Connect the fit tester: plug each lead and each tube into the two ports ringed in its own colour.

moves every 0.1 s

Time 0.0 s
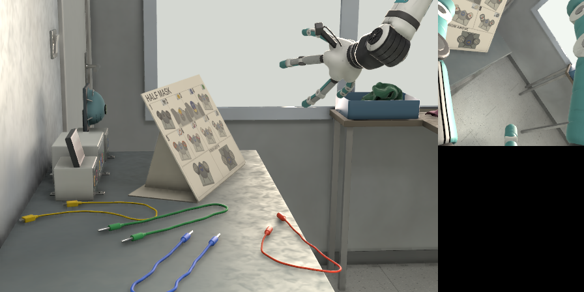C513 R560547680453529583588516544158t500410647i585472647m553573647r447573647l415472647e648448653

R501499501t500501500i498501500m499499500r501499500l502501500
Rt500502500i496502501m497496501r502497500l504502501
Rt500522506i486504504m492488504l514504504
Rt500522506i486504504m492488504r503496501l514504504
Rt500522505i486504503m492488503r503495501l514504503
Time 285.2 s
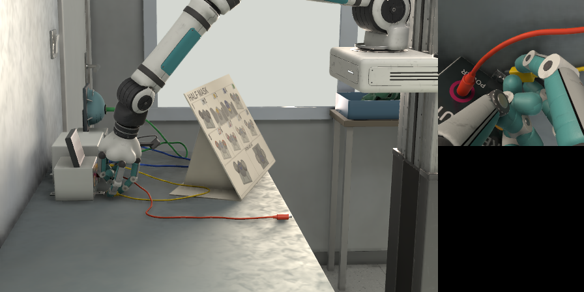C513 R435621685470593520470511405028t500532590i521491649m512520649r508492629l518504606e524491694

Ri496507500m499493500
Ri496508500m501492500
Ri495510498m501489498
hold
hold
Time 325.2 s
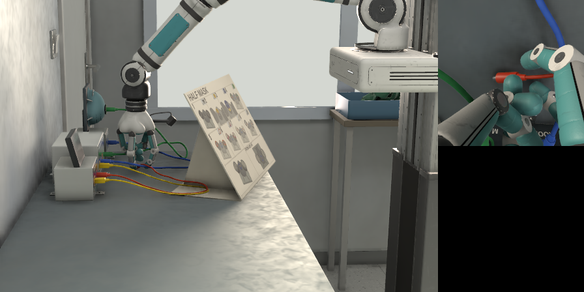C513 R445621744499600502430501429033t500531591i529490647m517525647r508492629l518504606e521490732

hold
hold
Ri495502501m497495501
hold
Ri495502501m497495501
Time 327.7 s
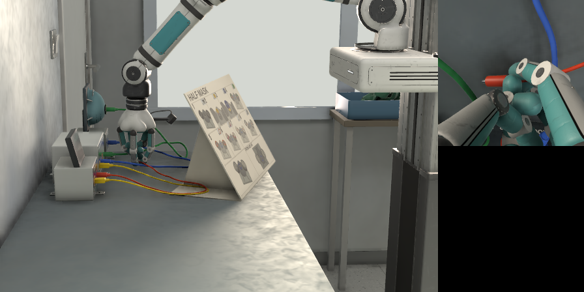C513 R445619744498600503434501424020t500532591i512494647m504510646r508492629l518504606e522488732

R500492498504485503500
R499492498504483503500
R499492498504482503500
R499493499503482504500
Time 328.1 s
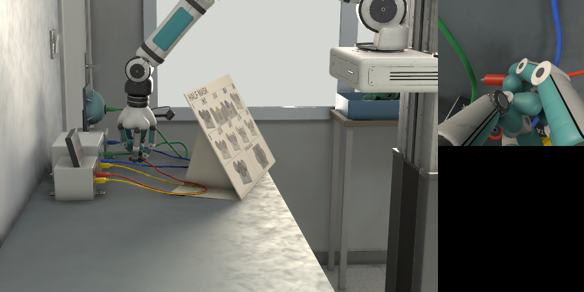C513 R445616743493599508456504410019t500531590i512494647m504509646r508492629l518504606e523483730

R499493499503482505500
R499494498503482504500
R498495498503482504500
R498496498503482505500
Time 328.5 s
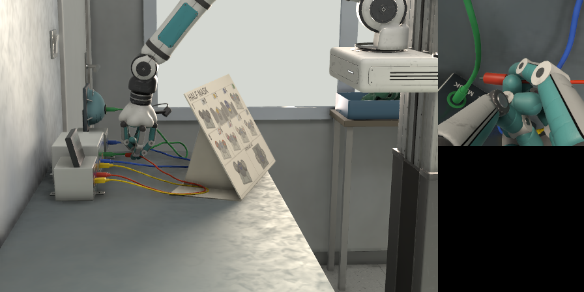C513 R443614743484598509481506402019t500532591i512494647m504509646r508492629l518504606e525479729

R498497499502482505500
R497496499501482505500
R497497499501482505500
R496498499501482505500
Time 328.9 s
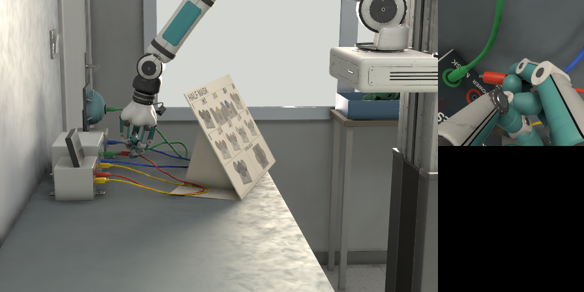C513 R441613742475597506508508401019t500531590i512494647m504509646r508492629l518504606e526477730

R496499499501483504500
R496499500501484504500
R497499500500487503500
R498499500500490502500
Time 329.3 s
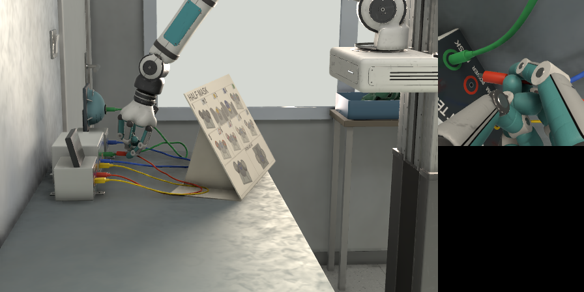C513 R439613741469595500530510405019t500532590i512494647m504509646r508492629l518504606e526477731

R499499499500493502500
hold
R500499500
hold
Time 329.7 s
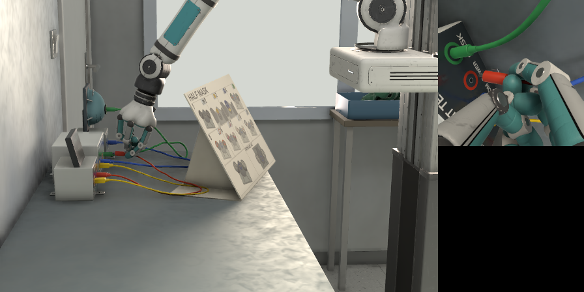C513 R439613741467595498536511407019t500531591i512494647m504509646r508492629l518504606e526477732

hold
R501499500500499500500
R501499500500498500500
R501500500500497500500
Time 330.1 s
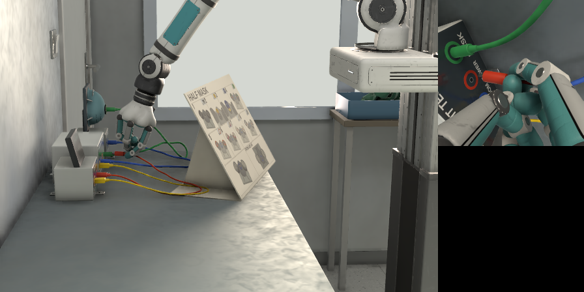C513 R438613741467595498537511408019t500532590i512494647m504509646r508492629l518504606e526477732

R500501500500494500500
R500501500500491500500
R499502500500489499500
R498502500500488499500
